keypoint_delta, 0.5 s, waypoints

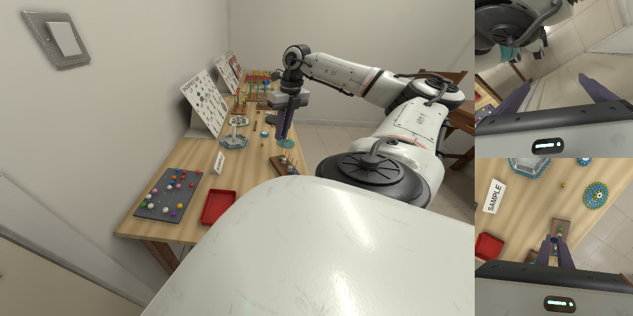R 167 331 537, -1 100 -1, 95 1 31, 16. L -251 197 -269, 0 100 0, -50 0 -87, 128. Base. Head -60 39. Camera 487, 0 63 77, 100 0 0

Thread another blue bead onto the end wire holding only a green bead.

R523515506506500502497500500 L500500500 B500500500
